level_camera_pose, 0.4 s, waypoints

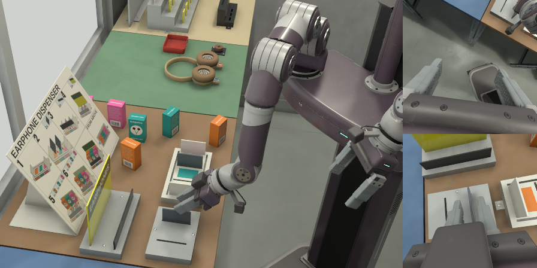R -2 1040 990, -70 71 11, 15 -1 99, 28. L 347 794 827, -43 90 -6, -15 0 99, 94. Base. Camera 1958, 3 63 78, 100 -5 0
R499760498430571511515499599028 L587699457457590494485500599094 B500500500

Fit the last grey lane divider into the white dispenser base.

R495766498430571510515500599028
